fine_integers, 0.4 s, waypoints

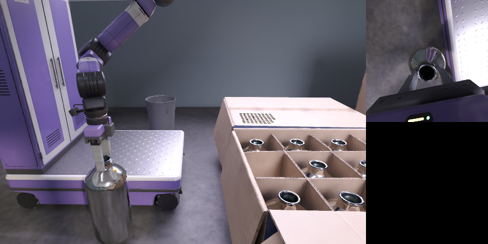R 133 -398 346, 0 0 -100, 0 100 0, 55. Camera 423 -1054 739, -4 93 -36, 100 3 -1
13285,-39824,34648,20,31383,25,5463

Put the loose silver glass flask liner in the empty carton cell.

13586,-39919,48947,3663,31143,-45,4459
